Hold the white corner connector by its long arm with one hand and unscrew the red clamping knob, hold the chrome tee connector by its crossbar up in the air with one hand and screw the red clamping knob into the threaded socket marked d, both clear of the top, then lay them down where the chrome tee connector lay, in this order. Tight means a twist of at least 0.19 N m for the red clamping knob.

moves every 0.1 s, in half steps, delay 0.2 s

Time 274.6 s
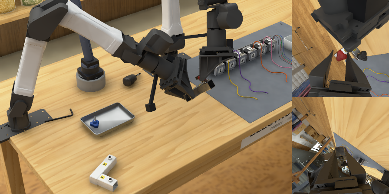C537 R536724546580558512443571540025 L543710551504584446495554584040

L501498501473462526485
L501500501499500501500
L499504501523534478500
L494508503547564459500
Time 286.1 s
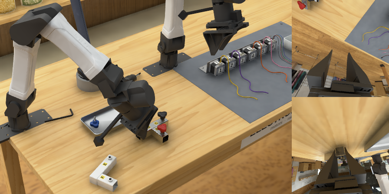C537 R498745526547578542433501574025 L553691560523593471554513583046

hold
R510494501500498494500
hold
R510496501500498494521
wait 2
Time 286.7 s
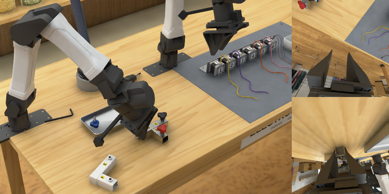C537 R498746526547578542433500574025 L553691560523593471554513583046

R506496503
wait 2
R501482499
R498464496
R493444493
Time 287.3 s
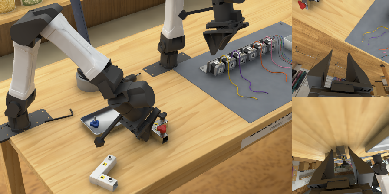C537 R498745526548577542433501574046 L553691560523593471554513583046

R488434489
R485428486
R483430486500500500500
R485440486
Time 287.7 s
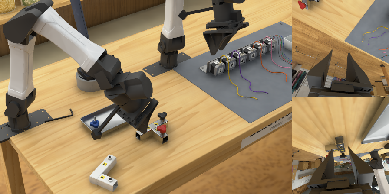C537 R496735524548577542433502574046 L553691560523593471554513583046

R490454490
R496472493
hold
R500492500
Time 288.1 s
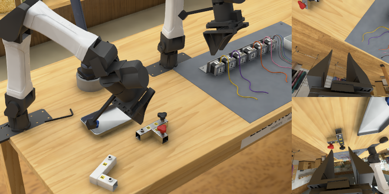C537 R494725522547577542433501574046 L553691560523593471554513583046

R500492500
hold
hold
hold
